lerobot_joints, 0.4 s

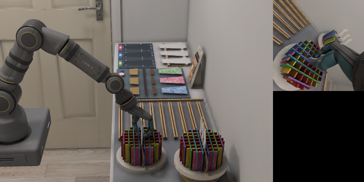R joints 2 21 -3 107 -19 19 17, 543 -58 922, -7 -12 -99, 99 -13 -5, 12, tips 12 26 104, 18 51 104, 4 51 104. Torso joints 530. Base. Camera 491 -1344 1811, 2 87 -49, 100 -3 0
{"j1.pos": 2.2, "j2.pos": 21.3, "j3.pos": -3.5, "j4.pos": 107.2, "j5.pos": -19.1, "j6.pos": 18.6, "j7.pos": 16.5, "grip.pos": 15, "thumb_x.pos": 11.8, "thumb_y.pos": 26.4, "thumb_z.pos": 103.8, "index_x.pos": 18.0, "index_y.pos": 50.8, "index_z.pos": 104.3, "middle_x.pos": 3.6, "middle_y.pos": 50.6, "middle_z.pos": 104.3, "t1.pos": 529.7, "forward.pos": 0.0, "left.pos": 0.0, "turn_left.pos": 0.0}

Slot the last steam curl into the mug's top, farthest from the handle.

{"j1.pos": 1.2, "j2.pos": 21.0, "j3.pos": -3.8, "j4.pos": 107.2, "j5.pos": -19.5, "j6.pos": 18.9, "j7.pos": 17.4, "grip.pos": 24, "thumb_x.pos": 12.8, "thumb_y.pos": 23.5, "thumb_z.pos": 104.8, "index_x.pos": 18.0, "index_y.pos": 55.3, "index_z.pos": 105.5, "middle_x.pos": 3.6, "middle_y.pos": 55.0, "middle_z.pos": 105.5, "t1.pos": 529.7, "forward.pos": 0.1, "left.pos": 0.1, "turn_left.pos": 0.0}
